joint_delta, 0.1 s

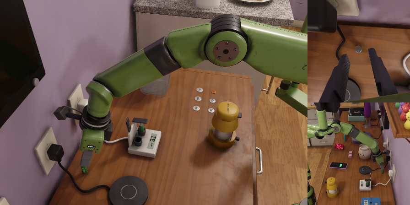R joints 42 74 53 -3 42 -32, 478 -407 785, 28 -14 -95, -45 -89 0, 36. Camera 576 93 1404, -39 -63 -67, -85 53 -1

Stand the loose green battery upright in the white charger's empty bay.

R500500499499501500500
